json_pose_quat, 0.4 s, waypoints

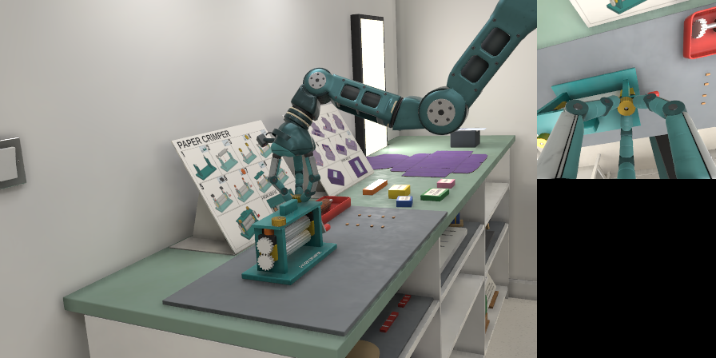R 569 -135 996, -1 0 -100, -93 -36 1, 22, tips 0 -20 151, 17 10 151, -16 9 151. Base. Camera 561 1089 1277, 6 -98 -19, -100 -4 -7
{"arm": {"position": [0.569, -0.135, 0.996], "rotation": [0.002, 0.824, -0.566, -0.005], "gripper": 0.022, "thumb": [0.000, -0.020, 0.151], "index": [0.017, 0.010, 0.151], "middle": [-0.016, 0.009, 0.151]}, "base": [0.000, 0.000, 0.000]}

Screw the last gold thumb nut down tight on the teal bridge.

{"arm": {"position": [0.569, -0.135, 0.997], "rotation": [0.000, 0.729, -0.685, -0.001], "gripper": 0.023, "thumb": [0.000, -0.021, 0.151], "index": [0.018, 0.010, 0.151], "middle": [-0.017, 0.010, 0.151]}}
